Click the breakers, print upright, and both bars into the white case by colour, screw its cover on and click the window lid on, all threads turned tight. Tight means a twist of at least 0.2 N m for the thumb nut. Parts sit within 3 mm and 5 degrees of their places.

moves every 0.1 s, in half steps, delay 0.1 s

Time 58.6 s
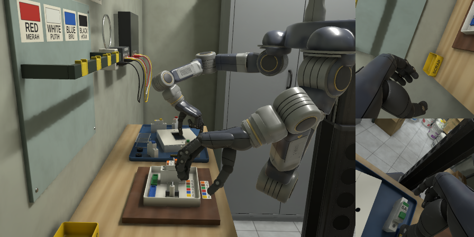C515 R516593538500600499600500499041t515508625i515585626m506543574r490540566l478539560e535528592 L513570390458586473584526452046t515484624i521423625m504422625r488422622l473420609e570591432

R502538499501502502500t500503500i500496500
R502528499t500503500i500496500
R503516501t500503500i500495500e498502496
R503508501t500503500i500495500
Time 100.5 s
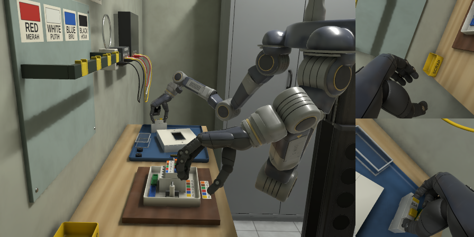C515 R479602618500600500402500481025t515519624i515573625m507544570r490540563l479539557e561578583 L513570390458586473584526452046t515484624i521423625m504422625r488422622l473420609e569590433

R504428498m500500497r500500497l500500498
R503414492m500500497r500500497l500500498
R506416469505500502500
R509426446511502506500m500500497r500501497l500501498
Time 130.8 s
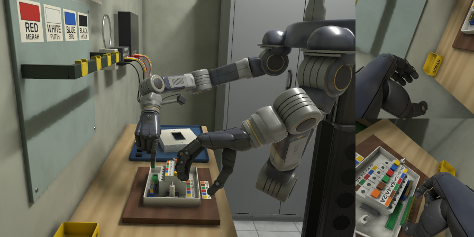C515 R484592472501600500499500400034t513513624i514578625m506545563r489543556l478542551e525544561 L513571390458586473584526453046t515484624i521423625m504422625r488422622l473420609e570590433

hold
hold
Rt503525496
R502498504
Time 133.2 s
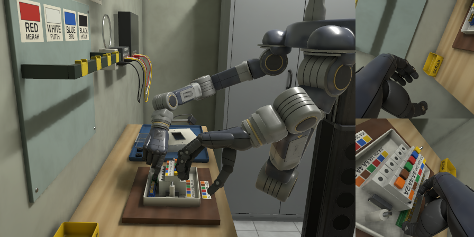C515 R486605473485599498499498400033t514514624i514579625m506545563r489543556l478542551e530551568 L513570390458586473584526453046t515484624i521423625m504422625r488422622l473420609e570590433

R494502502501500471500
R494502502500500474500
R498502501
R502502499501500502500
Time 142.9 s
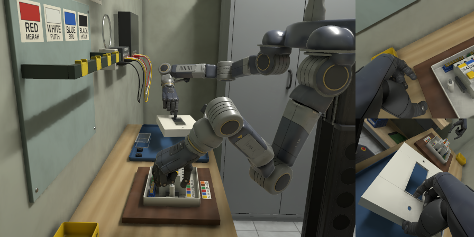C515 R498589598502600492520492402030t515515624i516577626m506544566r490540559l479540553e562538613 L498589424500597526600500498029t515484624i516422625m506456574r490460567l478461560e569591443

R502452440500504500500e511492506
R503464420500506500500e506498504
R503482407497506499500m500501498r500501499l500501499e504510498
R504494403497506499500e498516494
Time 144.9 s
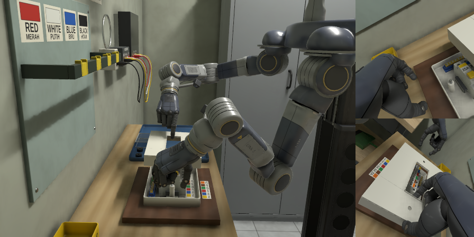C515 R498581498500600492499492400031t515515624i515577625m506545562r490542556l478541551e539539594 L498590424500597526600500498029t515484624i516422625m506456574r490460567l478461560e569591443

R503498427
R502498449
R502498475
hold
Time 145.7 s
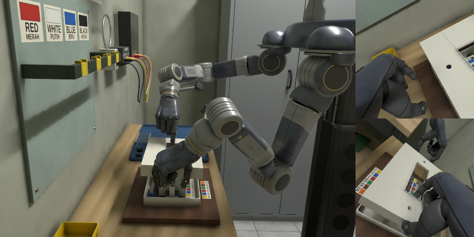C515 R498581483500600491499491400031t515515624i515577625m506545562r490543556l478541551e531538582 L498590424500597526600500498029t515484624i516422625m506456574r490460567l478461560e569591443

hold
R503498503
hold
hold
hold
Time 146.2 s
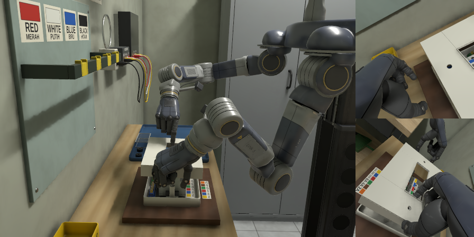C515 R498581484500600491499491400031t515515624i515577625m506545562r490543556l478541551e531538583 L498590424500597526600500498029t515484624i516422625m506456574r490460567l478461560e569591443

R502506499497500499500 L502504504
R500514500497500497500 L502510510
R500522500 L503514516
R500528500497498499500 L502514519
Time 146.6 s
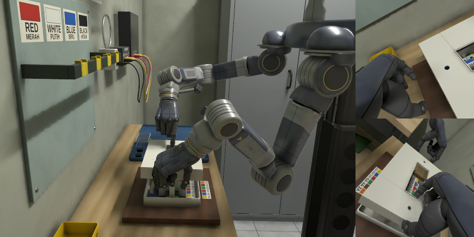C515 R498584483501600490499490400031t515515624i515577625m506545562r490543556l478541551e531540582 L498591425500597526600500498029t515484624i516422625m506456574r490460567l478461560e570591444

R503528501 L502512521
R503524501 L503510523
R501520502e501506497 L503508523
R503512501 L501504522
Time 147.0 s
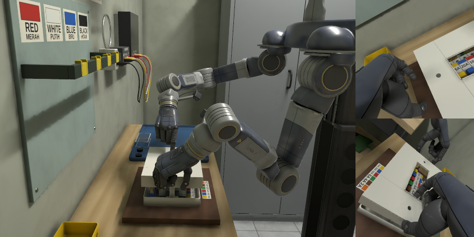C515 R498590483502599490500490401031t516515624i515577625m506545562r490543556l478541551e532544582 L498594430500597526600500498029t515484624i516422625m506456574r490460567l478461560e574593445

R502504499t501523495 L502500519
L503498516
R501498497 L503500512
R503498497 L502500510
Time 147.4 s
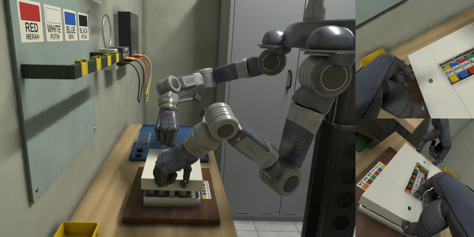C515 R498591483502599490500490401031t515515624i515576625m506545562r490543556l478541551e532544582 L498595433500597526600500498029t515484624i515422625m506456574r490460567l478461560e577593446

hold
Li500500501
hold
Lt502501501
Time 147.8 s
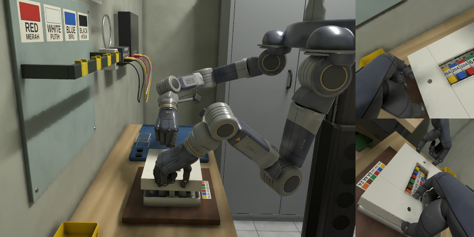C515 R498591483502599490499490400032t515513624i515575625m506545562r490543556l478541551e532544581 L498595434500597526600500499029t514484624i515422625m506456574r490460567l478461560e577594446

R503498497499500498500t501519497i502484497
R504498494t500507499i500494499
R502496490t500499500i500501500 Lt503501500
R502496490498500501500t500499500i500503500
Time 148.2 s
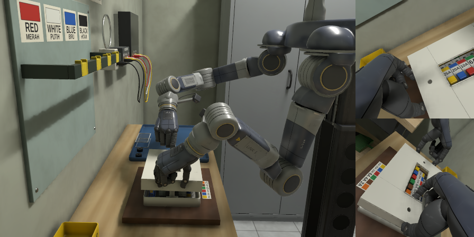C515 R498592483502600490499490400034t515511624i515574625m506545562r490543556l478541551e532544581 L498595434500597526600500499030t514484625i515422626m506456574r490460567l478461560e577594446

R504496494496500502500t500499500i500505500
R504494498487500501500t500501500i500505500
R503492503476500500500 Lt503500500i501500499
R503492507468500501500t501504500 L502500504
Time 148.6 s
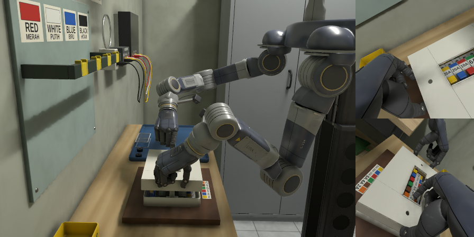C515 R498591482502599484499484401043t514504624i515579625m506545562r490543556l478541551e533546581 L498595434500597526600500499030t515484625i515423626m506456574r490460567l478461560e577594446

R502492510463500501500t501505500 L502502504
R502494510461500500500t501506500e552568514 L503504503i500499500
R505498511461500500500t501507500e553568507 L503504501
R503500512461500501500t500508500e555568496 L501504502t503500500
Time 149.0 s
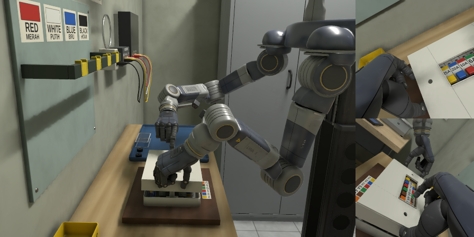C515 R498590483502591458499458409043t515504624i515580625m506545562r490543556l478541551e543559586 L499596434500597526600500498030t515484624i515423625m506456574r490460567l478461560e578594446

R502500510463500501500t500508500e549560487 L501504502
R502498506476500500500t500508500 L502504504
Rt501509500 Li500499501
hold
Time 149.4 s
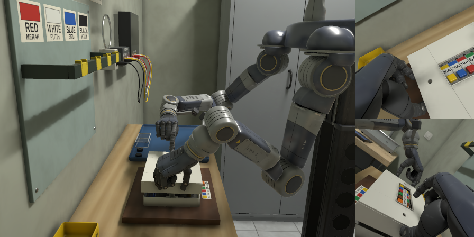C515 R498589484501580440499440420042t515505624i515580625m506545562r490543556l478541551e553571585 L498597434500597526600500498030t515484624i515422625m506456574r490460567l478461560e579594446

hold
Rt501509501 Li501500500
R506500498498500501500t501510501 L503498503
R507502495 L503498501
R508504494 L503500501500502500500
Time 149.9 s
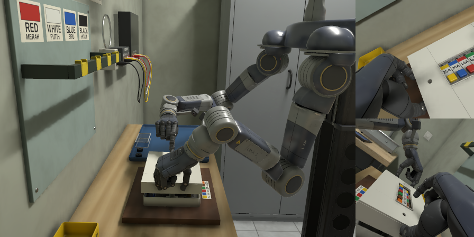C515 R498589484501580440499440420041t515507624i515580625m506545562r490543556l478541551e553571585 L499597434500597526600500499030t515484624i515422626m506456574r490460567l478461560e579594446

R508504494497500499500
R507504495 L503502503t504501500
R505506496t501510499 L502506504500500500500
R505510496498498501500 L502510506
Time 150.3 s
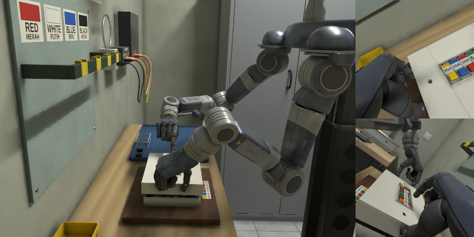C515 R498590484501579439498439421040t515507624i515580625m506545562r490543556l478541551e554572584 L499597433501597525600500498030t515484624i515422626m506456574r490460567l478461560e579594446

R505510496 L502510506
R505510496 L502510506500502500500
R505510496 L502508506
R505510496 L502508506
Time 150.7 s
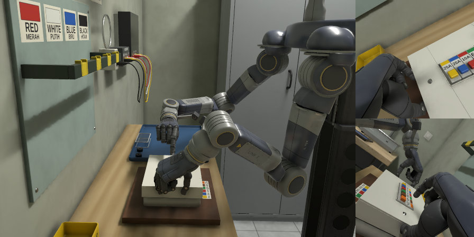C515 R498593484501579439499439421039t515508624i515580625m506545562r490543556l478541551e555573584 L499600433501597525600500498030t515484624i515422626m506456574r490460567l478461560e581595446

R505508496t500509500 L501508506t504500500
R505506496 L501506506
Rt500508500
hold
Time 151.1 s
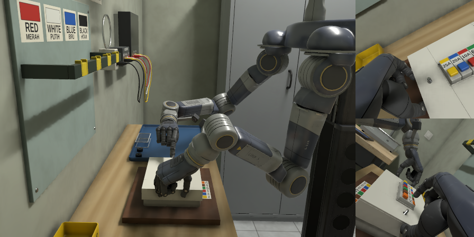C515 R498595484501579439499439421039t515508624i515580625m506545562r490543556l478541551e555574583 L499602433501597525600500498030t515484624i515422626m506456574r490460567l478461560e582595446

hold
R505500507t500507500i500497500m500499512r500497510l501498508 L502500495t501496501i500505500
R505496515t500510500i500492499m500499510r500497509l501498507 L502498484
R504484520t500509500m500500507r500498506 L502486480t500495500
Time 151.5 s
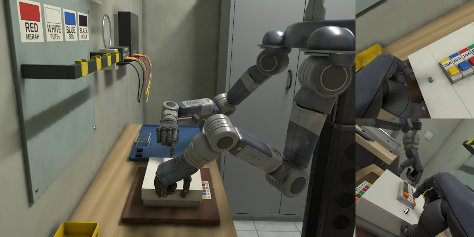C515 R498595485501579439499439421034t515512624i515578625m506543569r490541561l479540555e556574583 L499602433501597525600500498027t516483625i515424626m506456574r490460567l478461560e582595446

R503472518501500502500t500507500i500493500r500501500l500500501e499486518 L503474477t500493499i501507499m500500499r500500499l501500499
R500458515507502506500t501507500i501494500m500500498r500501498l500500499e490472526 L503474477t501482496i502518496m500500497r500500497l501500497
R497448512516504513500t500499501i500504501m500500502r500500502l500500502 L503480472t499500500i499500500m500501500r500500499l501500500
R484452524528510525500r500500502l500500502 L506480465i499494501m500500501l500500501
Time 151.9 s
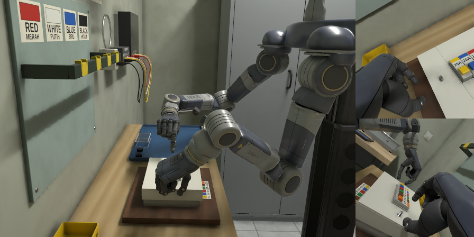C515 R498588489498581442500442419021t515521624i516570625m506543571r490541563l478539557e556571587 L499597427501597525600500498008t516470623i516437624m506456572r490460565l479461558e577594445

R474464540536512537500 L507474456
R468488551538514542500r500500501 L506472454
R464508557534514544500m500500501e504456540 L506474454
R453520568529512537500e512470532 L507474456502498499500
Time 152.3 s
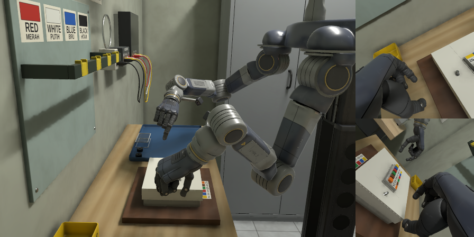C515 R490583499469589467505466406027t515518625i515576625m506544574r490541566l478539560e552560596 L500592418501597525600500498021t515478624i515428625m506456574r490460566l479461560e570591442

R445524578524508525500e511484521 L507474456
R438526584519506509500e501488508 L506480463500500500500
R434526585515504494500e484482498 L504486474
R438526579514500472500 L503492488
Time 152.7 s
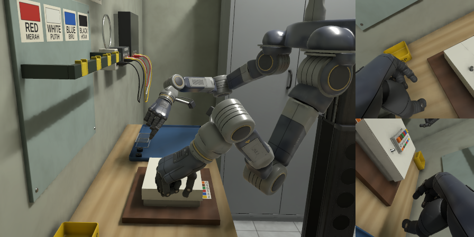C515 R477588517455588484503484401028t515517625i515576625m506543574r490541566l478539560e555555602 L501587409501597526600500498022t515479624i515428625m506456574r490460566l479461560e563588438

R443524569515500454500 L503496497
R452528551514500452500
R464538537515500459500
R473544529514502466500
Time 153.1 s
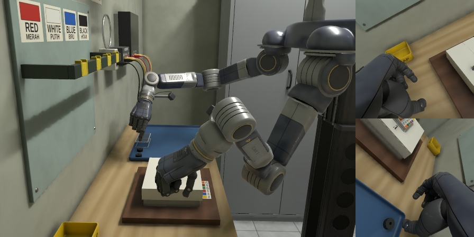C515 R466596532485599494500494400028t515517625i515576625m506543574r490541566l478539560e542547594 L501586408501597526600500498022t515479624i515428625m506456574r490460566l479461560e561587436

R486542517510502478500
R495534509506500489500
R500518504
hold
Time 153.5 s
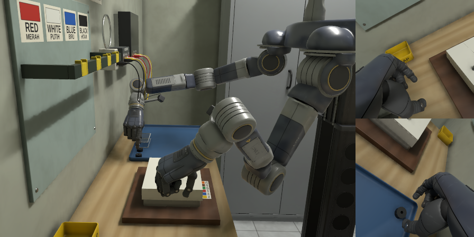C515 R463604535501600500499500400028t515517625i515576625m506543574r490541566l478539560e533544583 L501586408501597526600500498022t515479624i515428625m506456574r490460566l479461560e562587437

hold
hold
R503500501
L501500502
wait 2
R503516501t500503500i500498500
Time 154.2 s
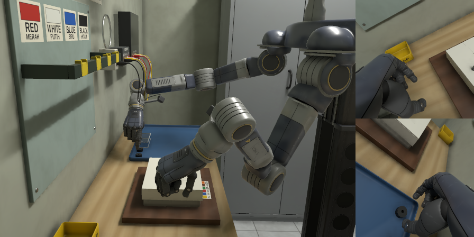C515 R463605535500600500499500400028t515517625i515576625m506543574r490541566l478539560e533545583 L501587408501597526600500498022t515479624i515428625m506456574r490460566l479461560e562587437

R503534501t500506500i500495500e496508486
R502540499
R502534499t500506500i500495500
R502526499t500506500i500495500
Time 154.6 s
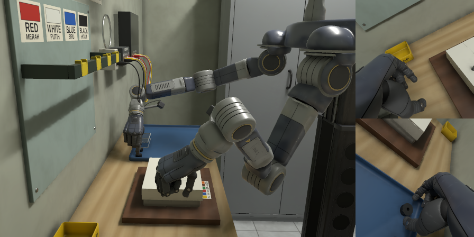C515 R463612535500600500499500400020t515523625i515572625m506543574r490541566l478539560e533546581 L501587408501597526600500498022t515479624i515428625m506456574r490460566l479461560e562587437

R503514501t500506500i500495500 L503498501
R504506500t500506500i500495500
Rt500506500i500495500
R502498499t500506500i500495500
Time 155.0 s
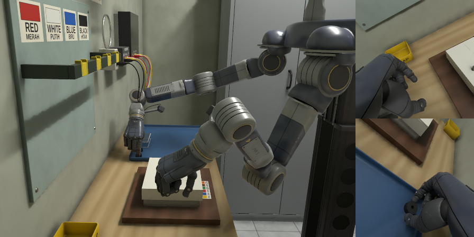C515 R463615535500600500499500400011t515529625i516567626m506543574r490541566l478539560e533548579 L501586408501597526600500498022t515479624i515428625m506456574r490460566l479461560e562587437

Rt500506498i500495498m500500499r500500499
Rt501511496i501489496m500500497r500500497l501500498
Rt501516494i502484495
R503496501m500500497r500500497l501501497
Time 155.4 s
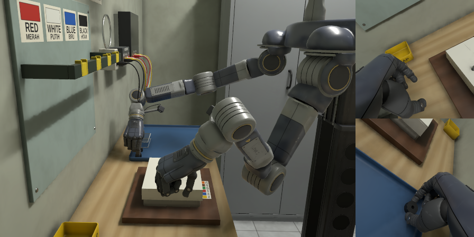C515 R463615535500600500499500400009t515531625i515565625m506544573r490541564l479539559e533548579 L501587408501597526600500498022t515479624i515428625m506456574r490460566l479461560e562587437

R503490501m500500497r500500497
R504470498501500502500t502515495m500500497l501500498
R507450495500500504500m500500497r500500497l500500498
R511432484498502516500e521484550
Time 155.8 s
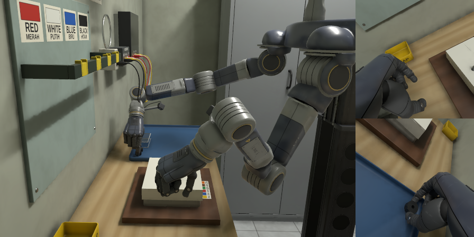C515 R463611535499600500499500400008t515532624i515566625m506544569r490541561l479540556e533547580 L501587408501597526600500498022t515479624i515428625m506456574r490460566l479461560e562587437

R519424472495502528500m500500497r500501497l500500498e534490564
R526432460493500534500e540500557
R530446448491500534500m500500497r500501497l500501498e538510542
R532464438489500535500e535520531
